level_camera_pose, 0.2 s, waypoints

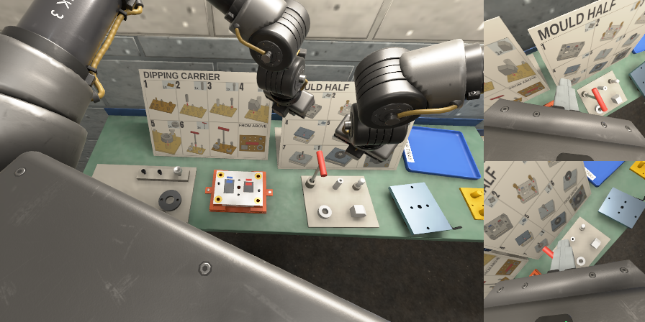R 286 472 332, 32 87 38, 77 0 -64, 0. L 141 471 453, 32 87 38, 77 0 -64, 0. Base. Head 25 58. Camera 731, 0 85 52, 100 0 0
R571618333532587538577500436000 L535618363532587538577500436000 B500500500 E500500

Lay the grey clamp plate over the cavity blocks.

R572618333 B500500429 E499500
